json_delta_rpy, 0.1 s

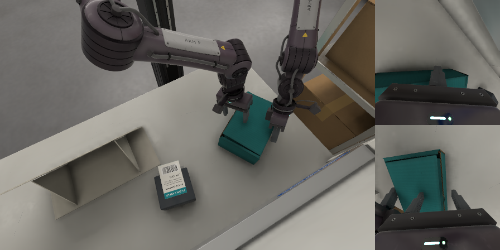R 484 -58 103, 22 8 -97, -92 -32 -24, 70. L 634 -3 76, 38 -30 -88, 29 -86 42, 0. Base. Camera 665 -385 734, -38 23 -90, 62 79 -6

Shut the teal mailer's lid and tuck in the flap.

{"right": {"position": {"x": -0.1, "y": 0.2, "z": -2.0}}}
